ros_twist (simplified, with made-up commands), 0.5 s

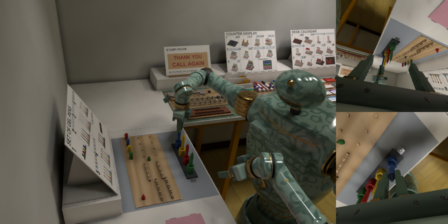R 351 -404 120, 0 0 -100, -77 -64 0, 15. L 385 -7 197, -2 -71 -71, 100 -2 0, 80. Base. Camera 990 510 901, -45 -72 -53, -87 50 5

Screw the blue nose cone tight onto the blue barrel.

right_twist: {linear: {x: -0.001, y: 0.002, z: 0.000}, angular: {x: 0.00, y: -0.01, z: -2.17}}
right_gripper: {position: 0.008}
left_twist: {linear: {x: 0.000, y: 0.000, z: 0.000}, angular: {x: 0.00, y: 0.00, z: 0.00}}
left_gripper: {position: 0.080}
cmd_vel: {linear: {x: 0.000, y: 0.000}, angular: {z: 0.000}}
